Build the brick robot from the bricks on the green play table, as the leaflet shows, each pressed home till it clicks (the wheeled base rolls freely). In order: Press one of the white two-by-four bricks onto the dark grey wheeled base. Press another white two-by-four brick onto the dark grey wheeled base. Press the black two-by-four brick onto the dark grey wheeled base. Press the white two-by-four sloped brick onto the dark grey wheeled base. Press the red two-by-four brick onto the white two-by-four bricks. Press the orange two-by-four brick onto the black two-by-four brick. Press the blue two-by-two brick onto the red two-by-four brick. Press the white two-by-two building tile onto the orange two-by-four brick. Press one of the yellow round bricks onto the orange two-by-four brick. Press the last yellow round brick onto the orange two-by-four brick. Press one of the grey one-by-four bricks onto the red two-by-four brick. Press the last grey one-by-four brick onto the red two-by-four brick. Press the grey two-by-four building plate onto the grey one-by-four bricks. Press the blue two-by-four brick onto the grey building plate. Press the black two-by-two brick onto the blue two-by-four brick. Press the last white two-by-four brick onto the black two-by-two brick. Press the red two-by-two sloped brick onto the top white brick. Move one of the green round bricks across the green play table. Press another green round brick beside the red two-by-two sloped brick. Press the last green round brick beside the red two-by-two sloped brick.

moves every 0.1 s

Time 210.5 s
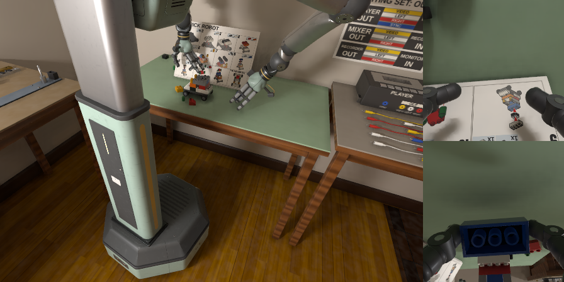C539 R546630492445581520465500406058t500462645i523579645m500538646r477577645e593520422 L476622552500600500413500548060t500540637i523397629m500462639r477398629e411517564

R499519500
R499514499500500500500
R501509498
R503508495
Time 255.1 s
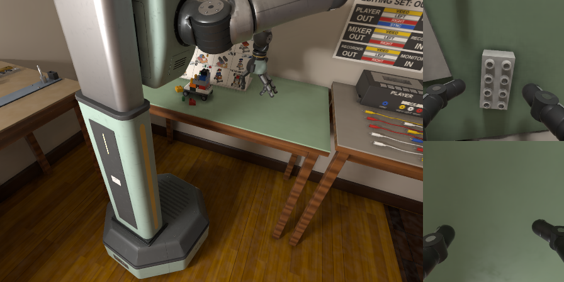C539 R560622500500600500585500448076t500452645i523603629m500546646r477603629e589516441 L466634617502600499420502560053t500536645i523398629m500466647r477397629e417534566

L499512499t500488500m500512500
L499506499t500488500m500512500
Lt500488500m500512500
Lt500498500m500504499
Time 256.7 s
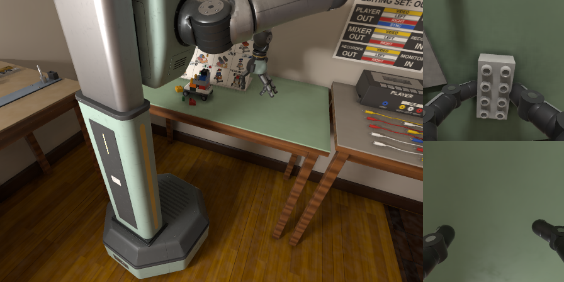C539 R560622500500600500585500448076t500452645i523603629m500546646r477603629e589516441 L465636617502600499420502560025t500523644i523417643m500480646r477416642e418536566

L499488499i500504502r500505502
L488480498
L467474495r500504502
L450474491e451480498
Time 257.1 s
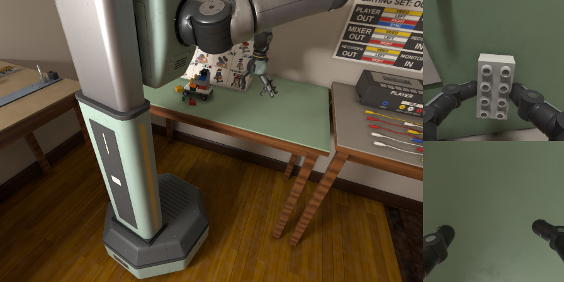C539 R560623500500600500585500448076t500452645i523603629m500546646r477603629e589516441 L456627616502600499420502560025t500523644i523420645m500480646r477421644e409531566

L443477487500499500500i500502500r500502501e446483494
L444479482e443487489
L446479477500499500500e444490485
L459477467500498500500
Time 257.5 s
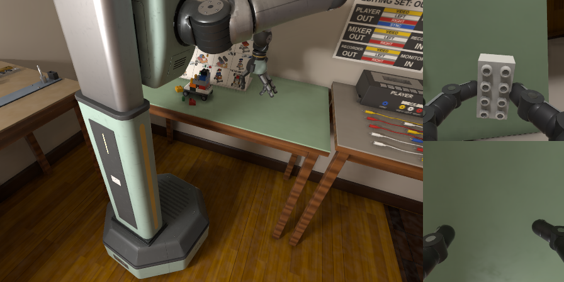C539 R560622500500600500585500448076t500452645i523603629m500546646r477603629e589516441 L432618608502600500419502559025t500523644i523423645m500480646r477422645e382524561

L478475455499497501500
L500476449499496501500e475492487
L521480448499496501500e497485495
L535484450499497501500e511483502
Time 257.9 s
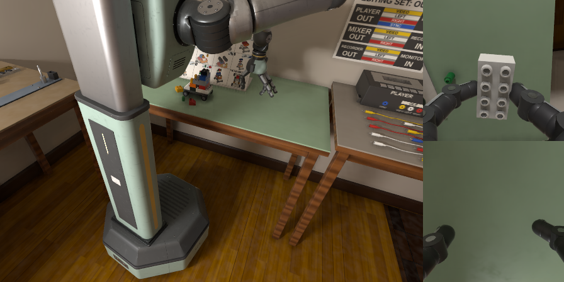C539 R560622500500600500585500448076t500452645i523603629m500546646r477603629e589516441 L434609586502600500416501555025t500523644i523423645m500480646r477423645e369520555

L541487452499497500500e521485506
L543489453499497500500e528478506
L544489453499497500500e535478507
L542490454499497500500e538484508
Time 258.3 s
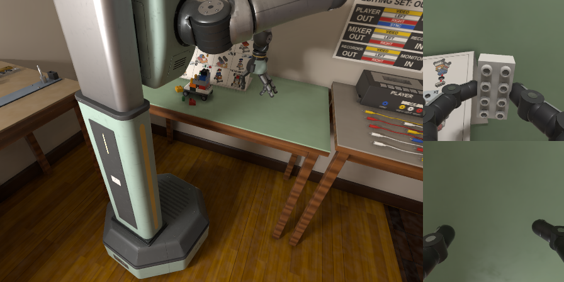C539 R560622500500600500585500448076t500452645i523603629m500546646r477603629e589516441 L453604566501600500414501551025t500523644i523423645m500480646r477423645e380512557

L543491453499497500500e541487508
L542492453499497500500e544488506
L541493453499497499500e546489503
L540493452500497499500
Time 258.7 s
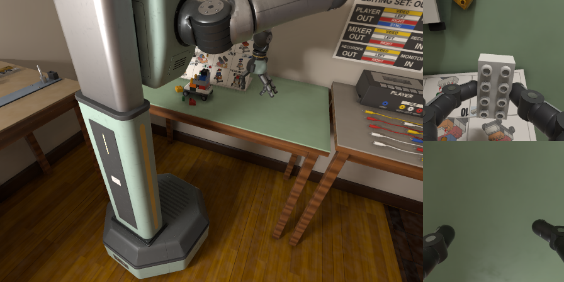C539 R560623500500600500585500448076t500452645i523603629m500546646r477603629e589516441 L469601548501600500412501547025t500523644i523423645m500480646r477423645e399506559

L538493451500497500500
L537494449499497500500
L536495449499496499500e552493491
L536495450499496499500e553493487
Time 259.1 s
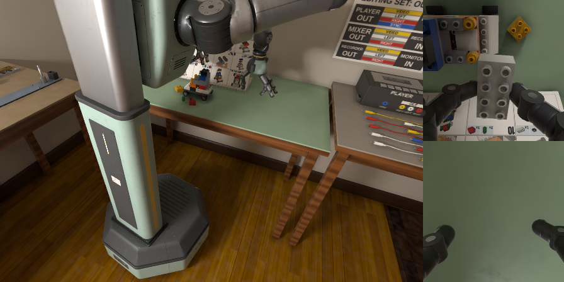C539 R560622500500600500585500448076t500452645i523603629m500546646r477603629e589516441 L486599526501600500409501542025t500523644i523423645m500480646r477423645e422502557

L537495451500495499500e554496483
L535500462500495500500e548501484
L532505483499496500500e535506488
L523506498499497499500
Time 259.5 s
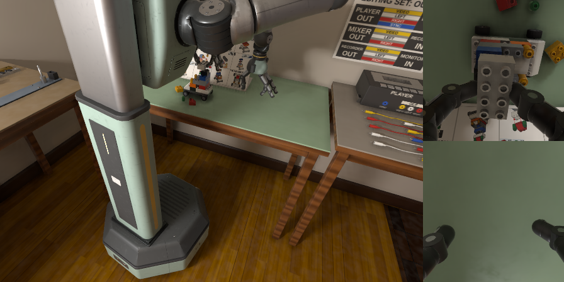C539 R561623500500600500585500448076t500452645i523603629m500546646r477603629e589516441 L503600511501600500406501535025t500523644i523423645m500480646r477423645e443501550

hold
L499500501
hold
L499499499
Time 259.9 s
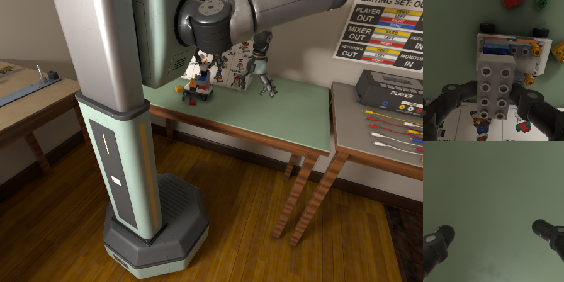C539 R560622500500600500585500448076t500452645i523603629m500546646r477603629e589516441 L504600511502600499406502535025t500523644i523423645m500480646r477423645e444502549

L499500500
L498503501
L498503501
L498502501
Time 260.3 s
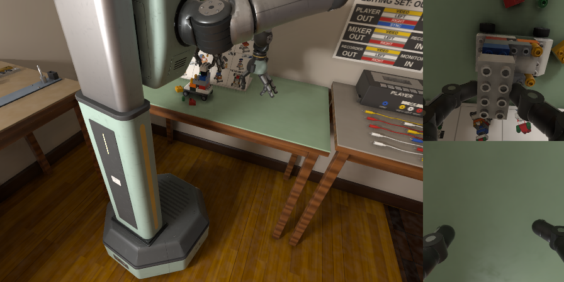C539 R560623500500600500585500448076t500452645i523603629m500546646r477603629e589516441 L504601512502600499406502535025t500523644i523423645m500480646r477423645e444503550

L499501500
L499502499
L499503499
L498505500
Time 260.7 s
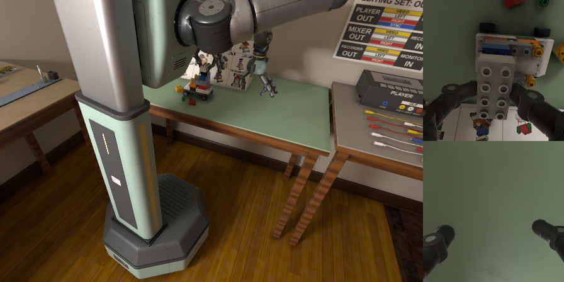C539 R560622500500600500585500448076t500452645i523603629m500546646r477603629e589516441 L504602512502600499406502535025t500523644i523423645m500480646r477423645e445504550

L497507500
L497509500
L497510500
L497510500
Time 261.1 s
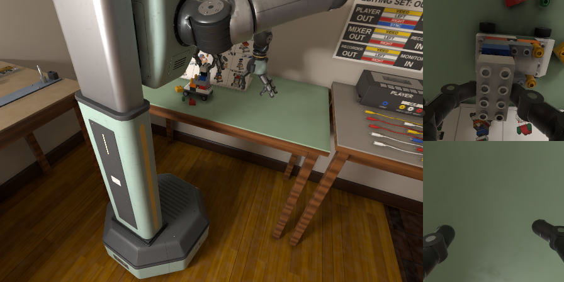C539 R560622500500600500585500448076t500452645i523603629m500546646r477603629e589516441 L504603512502600500406502535024t500522643i523423645m500480645r477423645e445504550

hold
hold
hold
L497505499
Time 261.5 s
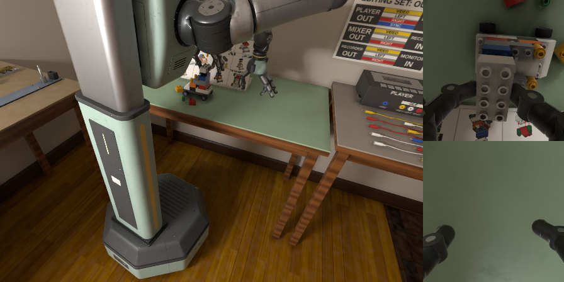C539 R560623500500600500585500448076t500452645i523603629m500546646r477603629e589516441 L504604512502600499406502535025t500522643i523423645m500480645r477423645e445505550

hold
L498506499
L498507499
L497508499
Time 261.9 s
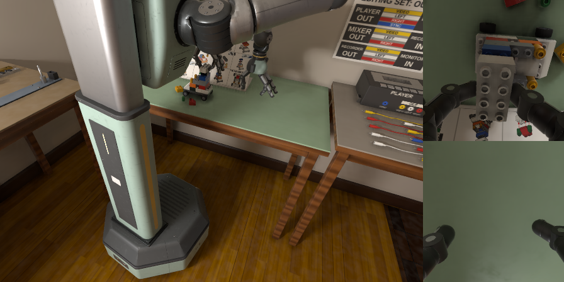C539 R560622500500600500585500448076t500452645i523603629m500546646r477603629e589516441 L504604512502600500406502535025t500522643i523423645m500480645r477423645e445505550

hold
hold
hold
hold
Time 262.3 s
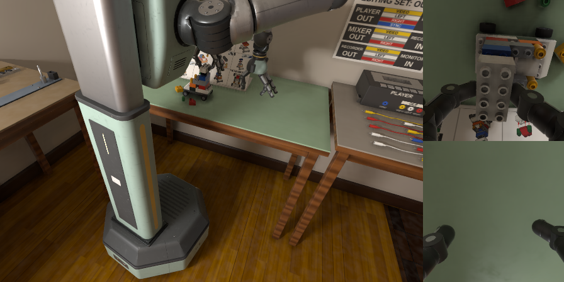C539 R560622500500600500585500448076t500452645i523603629m500546646r477603629e589516441 L504604512502600500406502535025t500522643i523423645m500480645r477423645e445505551

L498508499
hold
hold
L497509500
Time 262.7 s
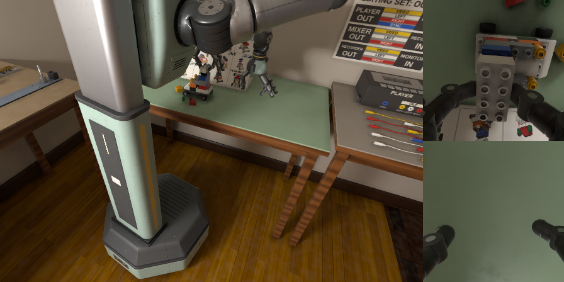C539 R560622500500600500585500448076t500452645i523603629m500546646r477603629e589516441 L504604512502600500406502535024t500522643i523423645m500480645r477423645e445505550

hold
L497508500t500482494m500529488
L498504500t500494498m500511497
L499500500t500501500m500500501
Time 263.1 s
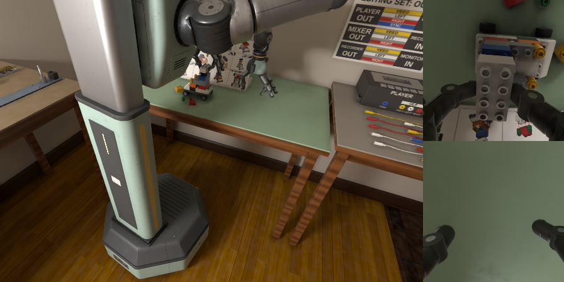C539 R560623500500600500585500448076t500452645i523603629m500546646r477603629e589516441 L504604512502600499406502535025t500522644i523423645m500479645r477423645e445505551

L499499499
Lm500499500
Lt500501500
L499498500t500503500i500497499m500497499r500497499
